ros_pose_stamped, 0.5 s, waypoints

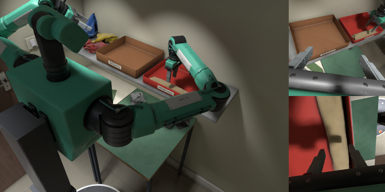R 633 -132 1241, -5 1 -100, -100 0 5, 56. L 450 307 1486, 66 -43 -61, -54 -84 0, 110. Base. Camera -263 -590 1960, 61 44 -66, 60 -80 3
right_pose: {position: {x: 0.6327, y: -0.1322, z: 1.2408}, orientation: {x: 0.706, y: -0.707, z: -0.021, w: 0.014}}
right_gripper: {position: 0.0557}
left_pose: {position: {x: 0.4496, y: 0.3067, z: 1.4863}, orientation: {x: 0.862, y: -0.253, z: 0.421, w: 0.126}}
left_gripper: {position: 0.1097}
base: {forward: 0.0000, left: 0.0000, turn_left: 0.000}

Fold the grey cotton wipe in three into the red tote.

right_pose: {position: {x: 0.6203, y: -0.1324, z: 1.2734}, orientation: {x: 0.707, y: -0.707, z: -0.001, w: -0.006}}
left_pose: {position: {x: 0.4495, y: 0.3064, z: 1.4862}, orientation: {x: 0.862, y: -0.253, z: 0.421, w: 0.125}}
base: {forward: 0.0002, left: 0.0000, turn_left: 0.000}
